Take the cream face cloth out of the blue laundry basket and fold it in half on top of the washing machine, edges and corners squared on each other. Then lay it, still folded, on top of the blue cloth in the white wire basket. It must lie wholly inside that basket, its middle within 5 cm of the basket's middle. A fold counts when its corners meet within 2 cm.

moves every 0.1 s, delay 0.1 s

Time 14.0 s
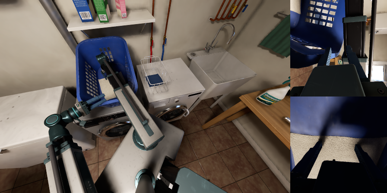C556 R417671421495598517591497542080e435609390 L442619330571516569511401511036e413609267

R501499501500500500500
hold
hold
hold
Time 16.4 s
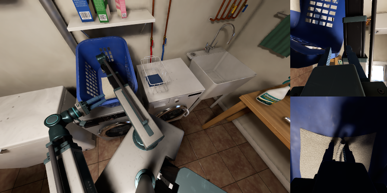C556 R417671422495598517591497542015e434609390 L442619330571516569511401511036e413609267

R500499500501500500494
R501498500501500500494
hold
hold
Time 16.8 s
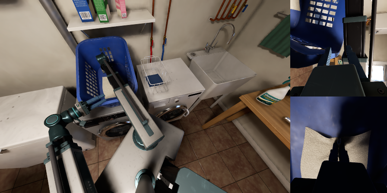C556 R418671421495598518591497542003e434609390 L442620330571516569511401511036e413609267

R500499501
hold
hold
hold
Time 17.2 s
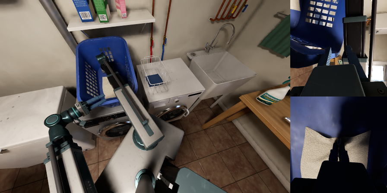C556 R417671421495598518591497542003e434609390 L442619330571516569511401511036e413609267

hold
hold
hold
hold
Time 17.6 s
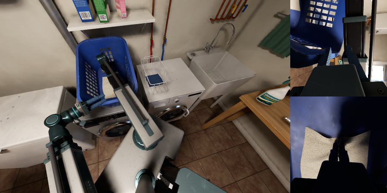C556 R417671421495598517591497542003e434609390 L442619330571516569511401511036e413609267

hold
hold
hold
hold
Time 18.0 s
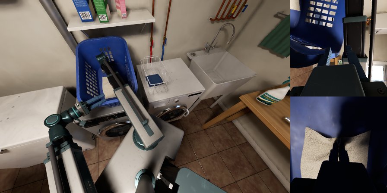C556 R417671421495598517591497542003e434609390 L442619330571516569511401511036e413609267

hold
hold
hold
hold
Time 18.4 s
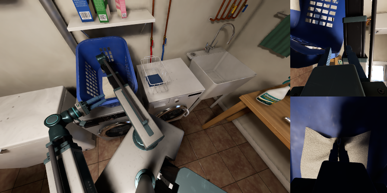C556 R417671421495598517591497542003e434609390 L442619330571516569511401511036e413609267

hold
hold
hold
hold
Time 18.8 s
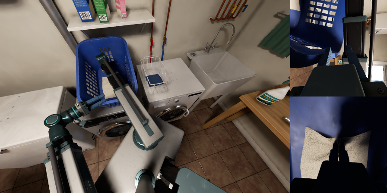C556 R417671421495598517591497542003e434609390 L442619330571516569511401511036e413609267

hold
hold
hold
hold
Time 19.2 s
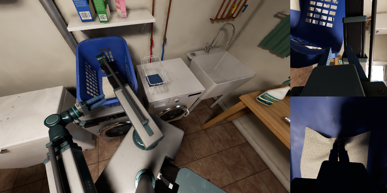C556 R417671421495598517591497542003e434609390 L442619330571516569511401511036e413609267

hold
hold
hold
hold
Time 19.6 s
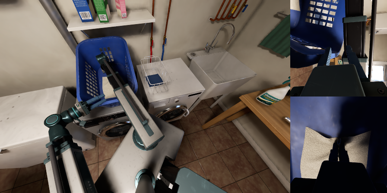C556 R417671421495598517591497542003e434609390 L442619330571516569511401511036e413609267

hold
hold
hold
hold
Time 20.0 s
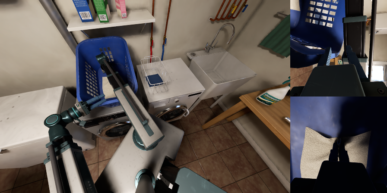C556 R417671421495598517591497542003e434609390 L442619330571516569511401511036e413609267

hold
hold
hold
R500497500504500502500 L500504501
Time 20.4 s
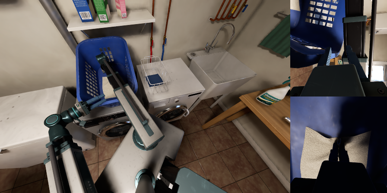C556 R417671421495598517591497542003e434609390 L442619330571516569511401511036e413609267

R501495500508500504500 L499503504499500501500
R501491499512500506500 L498500509500500501500
R500488500515500507500 L497499512500500500500
R500484499517499508500 L496498513500500500500
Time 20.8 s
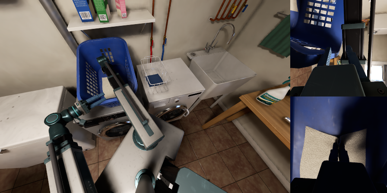C556 R418669421489595530591497541003e438609384 L441618332571514569510401510036e413609269

R500481499517499508500 L497498512501500500500
R501479498517499508500 L497498512
R500476498517499508500 L497498512500501500500
R501474498517500508500 L497498512500501500500
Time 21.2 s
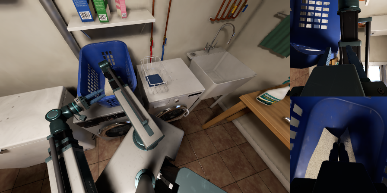C556 R418662421479583551591497542003e445609370 L439616338571511570508401508037e411609273

R501472498517500508500 L497499512500501500500
R501470498517499509500 L497498512500501500500
R500469498517499509500 L497497511500500499500
R501467498516500508500 L497494506501500498500
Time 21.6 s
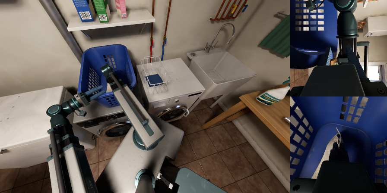C556 R418650421469566569591499542003e451609358 L437615343571509569507400506036e408609279

R500465497517500508500 L498491501502500497500
R500464496517500508500 L495490499503499497500
R501462496517499508500 L493492495502498498500
R501460496517499509500 L490494493502498498500
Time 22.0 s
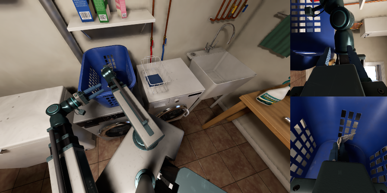C556 R418637419463544582591499542003e456609349 L436613344571505570504400504040e407609280

R502460496517500508500 L488496493501497499500
R501466496514500507500 L489498494
R500473497511500505500 L493498495500498500500
R501484498507500503500 L496498497
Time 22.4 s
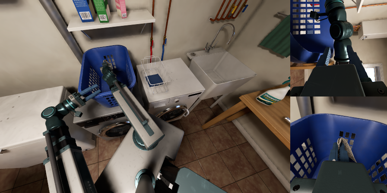C556 R419623418459522589591500542003e459609343 L431612342569504572503400503040e405609277

hold
R501497499
L501499499500500500500
hold
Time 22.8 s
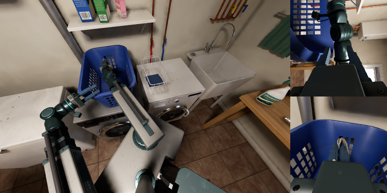C556 R418621418459518589591500542003e459609342 L431612341568504573502400503040e404609276

hold
R501497500 L501497499
R501494500e500496500 L501494499e501496499
R501489499e500490500 L500489499e500490499
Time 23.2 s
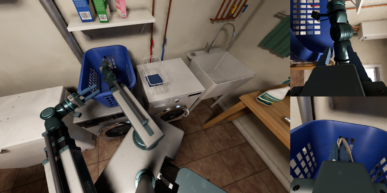C556 R419620418459517589591499542003e459609342 L431611341568503573502400503040e404609276

R500483498e500484500 L500483499e500484499
R500479499e500480500 L500479499e500480499
R501475499e500478500 L501475499e501478499
R501471499e501477500 L501471499e501477499
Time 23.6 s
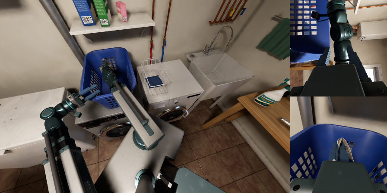C556 R418620418459518589591499542003e459610342 L431612341568503573502400503040e404610276

R501468499e501477499 L501468498e501477499
R500471499e500477500 L500471498e500477499
R500473499e500477500 L500473499e500477499
R500474499e500477500 L501474499e500477500
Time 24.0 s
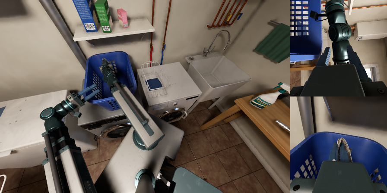C556 R418620418459516590591500542003e459610342 L431611341568502573501400501040e404610276

R501472499e500477500 L501472499e501477500
R501472499e501477500 L501472499e501477500
R501473499e501477500 L500473499e500477500
R501473499e500477500 L500474499e500477500
